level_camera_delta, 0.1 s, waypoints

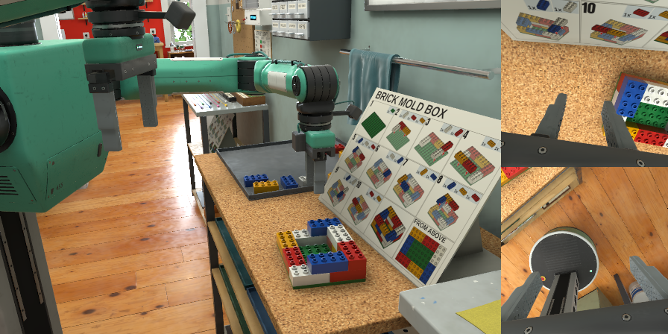R -167 144 584, 0 100 0, -18 0 -98, 110. L 119 351 871, -1 100 -1, 18 -1 -98, 44. Base. Camera 451, -2 33 94, 100 5 0

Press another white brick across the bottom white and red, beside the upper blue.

R500501500500500500500 L500500550501508500500 B500500500
